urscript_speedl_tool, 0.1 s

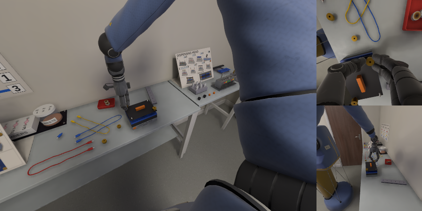R -202 471 533, 0 100 1, -19 -1 98, 15, tips 0 -20 177, 15 17 178, -15 19 179. Base. Camera 592, 0 66 75, 100 0 0

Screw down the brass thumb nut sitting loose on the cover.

speedl(in_tool([0.008, -0.004, 0.003, 0.00, -0.01, 1.21]), a=5)
rq_move(255)
set_thumb([0.000, 0.036, -0.016])
set_index([0.000, -0.010, -0.011])
set_middle([0.000, -0.026, -0.007])
set_base([0.000, 0.000, 0.00])
